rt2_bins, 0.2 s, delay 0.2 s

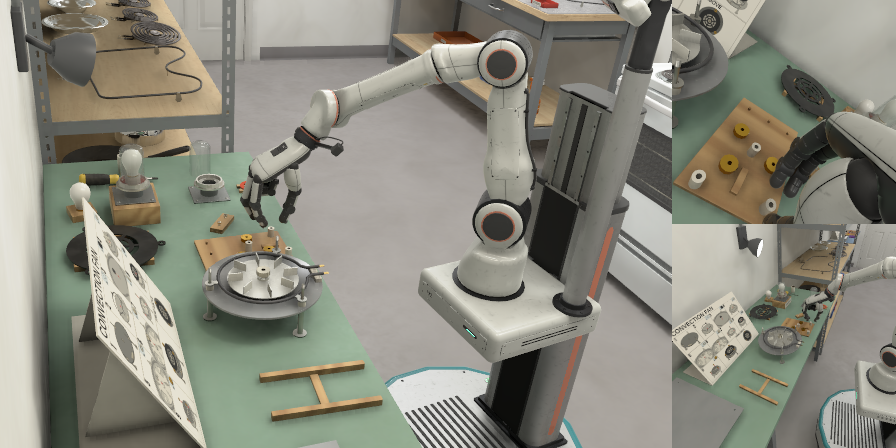R 482 -316 60, 0 2 -100, 98 -18 -1, 29, tips 21 41 176, 33 91 178, 9 92 178, -14 57 94, -30 55 84. Base. Camera 1146 1112 919, -44 -76 -48, -88 47 8

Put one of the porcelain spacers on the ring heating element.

0 128 128 120 128 128 128 200 128 128 128 128 128 128 128 128 128 128 128 128 128 128 128 128 128 128
